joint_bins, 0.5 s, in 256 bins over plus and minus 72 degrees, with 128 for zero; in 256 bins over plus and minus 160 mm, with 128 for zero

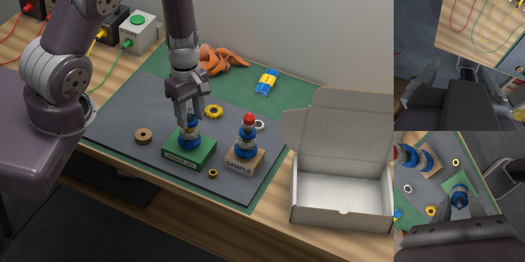R joints 27 36 28 107 -45 14 -39, 329 -369 139, -10 -14 -98, -83 56 1, 41. L joints 8 26 7 102 0 44 -8, 458 243 317, 0 0 -100, 0 -100 0, 94. Torso joints 832. Base. Camera -748 -676 1229, 68 18 -71, 29 -96 3

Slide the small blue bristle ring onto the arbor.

128 129 131 125 124 127 132 97 128 128 128 128 128 128 128 255 128 128 128 128
